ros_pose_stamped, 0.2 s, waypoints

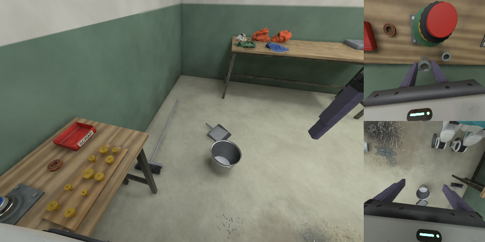R 400 -299 325, 0 0 -100, 0 100 0, 128. L 165 723 146, -1 10 -99, -99 -10 0, 43. Base. Camera 150 17 547, 70 15 -70, 21 -98 0
right_pose: {position: {x: 0.3999, y: -0.2993, z: 0.3254}, orientation: {x: 0.000, y: 1.000, z: 0.000, w: 0.000}}
right_gripper: {position: 0.1280}
left_pose: {position: {x: 0.1649, y: 0.7228, z: 0.1461}, orientation: {x: -0.741, y: 0.669, z: 0.040, w: 0.034}}
left_gripper: {position: 0.0434}
base: {forward: 0.0000, left: 0.0000, turn_left: 0.000}

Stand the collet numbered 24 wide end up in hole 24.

right_pose: {position: {x: 0.3998, y: -0.2996, z: 0.3254}, orientation: {x: 0.000, y: 1.000, z: 0.001, w: 0.001}}
left_pose: {position: {x: 0.1136, y: 0.7140, z: 0.1474}, orientation: {x: -0.741, y: 0.669, z: 0.039, w: 0.032}}
left_gripper: {position: 0.0334}
